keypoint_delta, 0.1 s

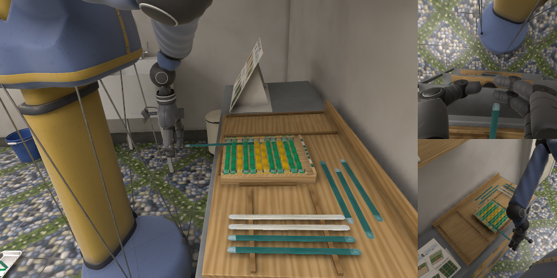R -159 467 831, -2 100 1, 8 -1 100, 20, tips 0 -22 159, 15 20 160, -15 20 160. Base. Camera 499, -4 46 89, 100 9 0

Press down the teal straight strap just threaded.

R500500500500500495500500504t500500500i500500500m500499500 B500500500
